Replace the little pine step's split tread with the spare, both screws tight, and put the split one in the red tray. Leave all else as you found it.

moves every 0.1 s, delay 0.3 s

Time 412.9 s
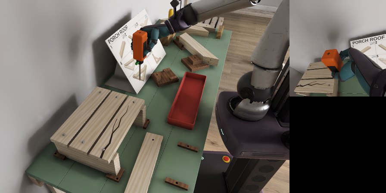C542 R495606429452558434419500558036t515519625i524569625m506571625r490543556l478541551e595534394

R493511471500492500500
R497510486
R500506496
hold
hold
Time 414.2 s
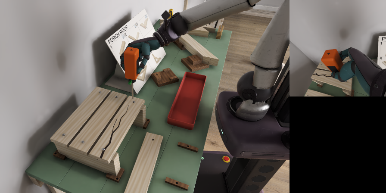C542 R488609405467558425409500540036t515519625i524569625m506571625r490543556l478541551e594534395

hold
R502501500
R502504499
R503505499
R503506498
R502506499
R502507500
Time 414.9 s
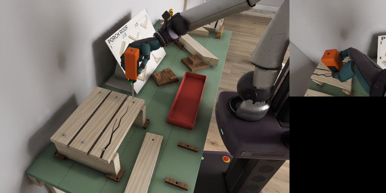C542 R489609405467558425409500540036t515519625i524569625m506571625r490543556l478541551e594534395

hold
hold
R501500500
hold
Rt505533490i499485496
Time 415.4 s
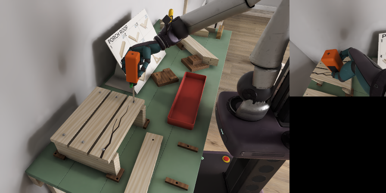C542 R489612405467558425408500540036t515519625i524569625m506571625r490543556l478541551e593534396

hold
R501500501
R501502501
R501504501
R501505500
R501506500
hold
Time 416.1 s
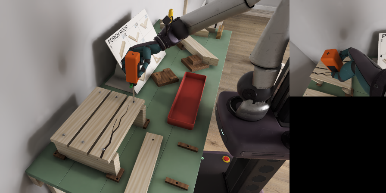C542 R489613405467558425409500540036t517519625i525569625m507571625r490543556l478541551e593534396

Rt501533490m498485495
hold
hold
hold
hold
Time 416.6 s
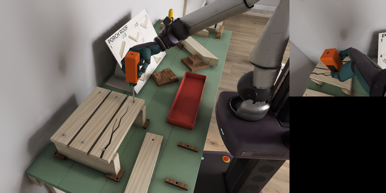C542 R489613405466557425409499540036t519519625i525569625m506571625r490543556l478541551e592534396

hold
Rt499533490m499486495
hold
hold
R501506499500500499500
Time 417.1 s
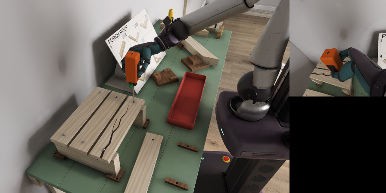C542 R489613405466557425409499541036t519519625i525569625m506571625r490543556l478541551e592534396

hold
R501506499
hold
Rt498533490
hold
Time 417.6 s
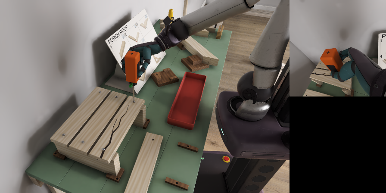C542 R489613405466557425409499541036t518519625i525569625m506570625r490543556l478541551e592534396

hold
Rt500533490i497484495m500486495
hold
hold
hold
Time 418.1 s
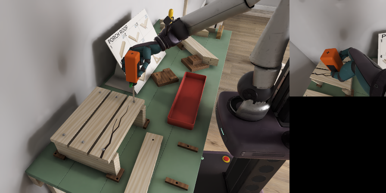C542 R489612405466557425409499541036t518519625i525569625m506570625r490543556l478541551e592534396

hold
hold
R501505499
R501503499
R501502499
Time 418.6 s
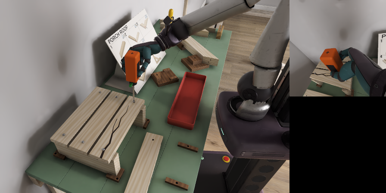C542 R489612405466557425409499541036t519519625i525569625m507570624r490543556l478541551e592534396

R501500499
R501499500
R501496500
R500490499
R499483495
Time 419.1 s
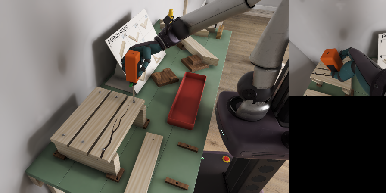C542 R489612405466557425409499541036t518519625i525569625m507570624r490543556l478541551e593534396

R494477483t504533490m499485495
R489477471
R485479460
R483484455
R481489451
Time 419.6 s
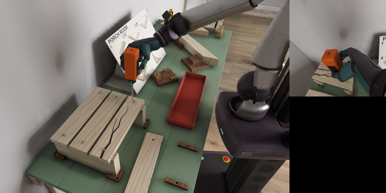C542 R488607402467558425409500540036t516519625i524569625m506571625r490543556l478541551e595534394

R480495449
R479501446
R479506445
R479507445t505533490
R479505446
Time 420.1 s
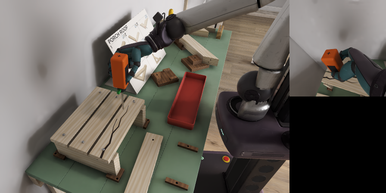C542 R479602382467558425409500540036t516519625i524569625m506571625r490543556l478541551e598534392

R480501448
R481500451
R484504459
R488510469
R494513481
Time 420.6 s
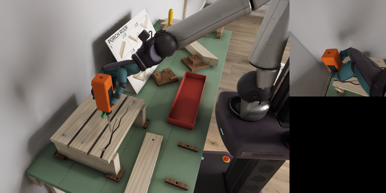C542 R470604360467558425409500540036t518519625i524569625m506570625r490543556l478541551e590534395

R498510492
hold
R502502501
hold
hold
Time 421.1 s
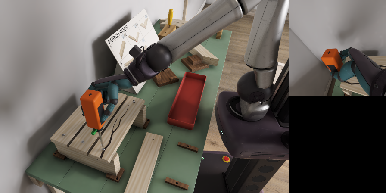C542 R465609349467558425409500540036t518519625i524569625m506570625r490543556l478541551e582535396

R501499501
hold
R501499502
R500500503
R500500504
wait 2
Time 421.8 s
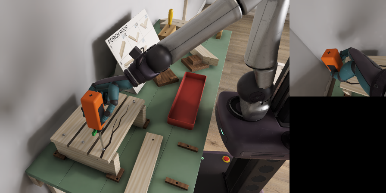C542 R465609350467558425409500541036t518519625i524569625m506570625r490543556l478541551e581535396

hold
R501502501501500501500
R501506502
R501508502501500501500
R501508502
hold
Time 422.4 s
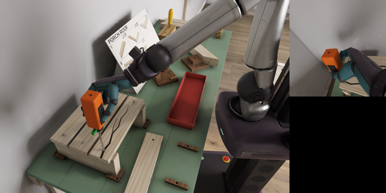C542 R465609350467558425409499541036t518519625i524569625m506570625r490543556l478541551e581535396

hold
hold
hold
R501501501
R501503501
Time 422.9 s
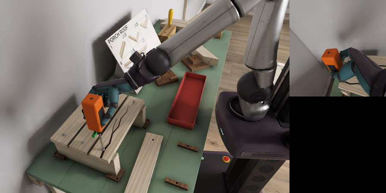C542 R465612351466558426409498541036t519519625i524569625m506570625r490543556l478541551e579536395

R502505501
R502506501
hold
Rt500533490
hold
hold
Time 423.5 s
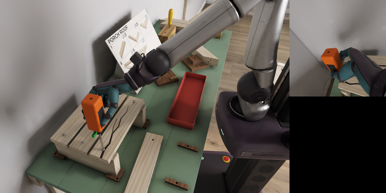C542 R465613351466558426409498541036t520519625i524569625m506570625r490543556l478541551e579536395

hold
hold
hold
Rt499533490i497484496
hold
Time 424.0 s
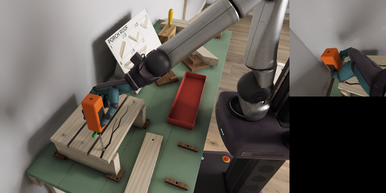C542 R465613351466558426409498541036t521519625i525570625m507570625r490543556l478541551e579536395

hold
hold
Rt498532490m499486494
hold
hold
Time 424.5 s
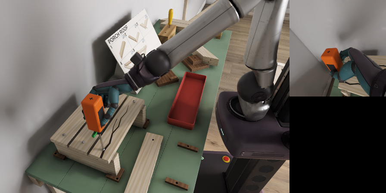C542 R465613351465557426409497541036t520519625i524570625m507570625r490543556l478541551e579536395

hold
hold
hold
Rt497532490
hold
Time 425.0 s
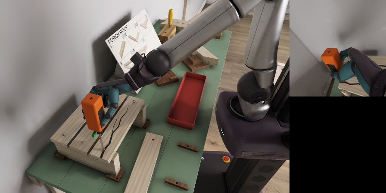C542 R465613351465557426409497541036t520519625i524570625m506570624r490543556l478541551e579536395

hold
hold
hold
hold
hold
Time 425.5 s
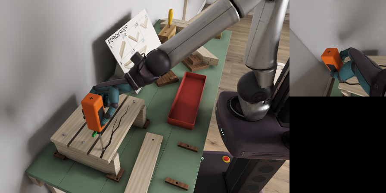C542 R465613351465557426409497541036t520519624i524570625m506570624r490543556l478541551e579536395

Rt496532490
hold
hold
hold
hold
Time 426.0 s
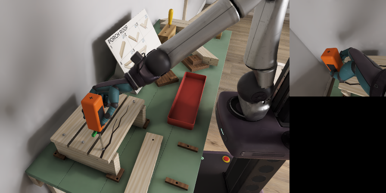C542 R465612351465557426409497541036t520519624i524570625m506570624r490543556l478541551e579536395

hold
Rt495532490m500486495
hold
hold
hold
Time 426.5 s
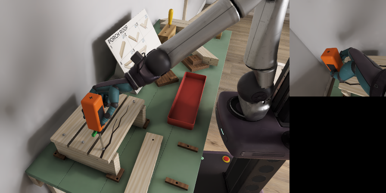C542 R465612351465557426409497541036t520519624i524570625m506570624r490543556l478541551e579536395

R501506501
R501504501
R501502501
R501500501
R501499501
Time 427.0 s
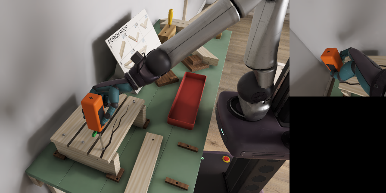C542 R465612350465557425409498541036t520519624i524570625m507570624r490543556l478541551e579536395

R501496502
R501490504
R503483509501502500500
R508479524500505501500
R514480541500508501500
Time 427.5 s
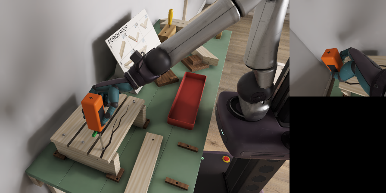C542 R465612350466558426409498541036t518519624i523570625m507570625r490543556l478541551e580536395

R517485550500509501500t504531491i499485496m499483494
R517489550500509500500t507531491
R517493551500509500500
R518495555500510500500
R520496563500512500500t506532491
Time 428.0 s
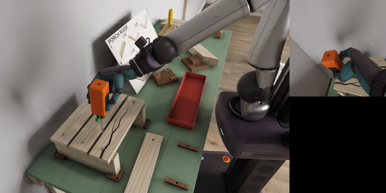C542 R468605361461558429412498547036t511519624i524569625m507572625r490543556l478541551e589534395

R523498571500513500500
R526499580500515500500t507532491
R528501586500516500500
R527502585500516500500e508501487
R526503580500516500500
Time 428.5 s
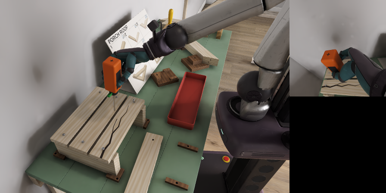C542 R475603385450558436420498560036t514519624i524569625m507571625r490543556l478541551e601534391

R524502575501515500500
R523502571501514500500
R522502570500513500500
R522503570500513500500
R522503570500513500500t505533490
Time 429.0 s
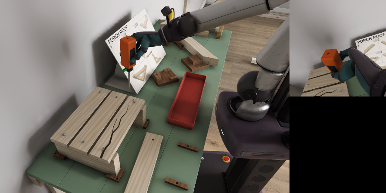C542 R486604419437558448436498576036t517518625i524569625m507570625r490543556l478541551e604534386

R522503570500514500500
R522502569500514500500
R522502569500514500500
R522502568500513500500
R522502569500513500500
